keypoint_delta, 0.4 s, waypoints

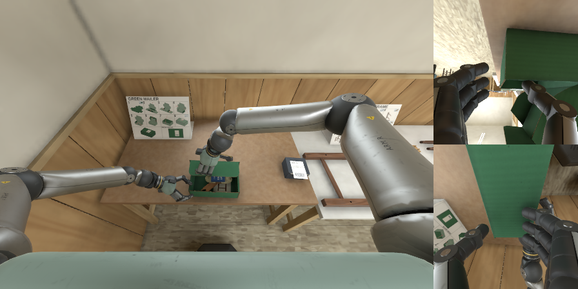R -64 606 367, -34 93 16, -3 16 -99, 50, tips 0 -35 145, 23 32 146, 0 33 147, -23 33 146. L -145 772 311, 77 63 3, 0 -4 100, 49, tips 0 34 145, 23 -33 146, 0 -33 146, -23 -33 147. Base. Head 0 52. Camera 1647, 0 78 62, 100 0 0

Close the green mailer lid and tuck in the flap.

R499550453500481531500502536t500500500i500503501m500500500r500500500 L498510500497507498498501489t500504501i500501500m500500500r500500500 B500500500 E500499
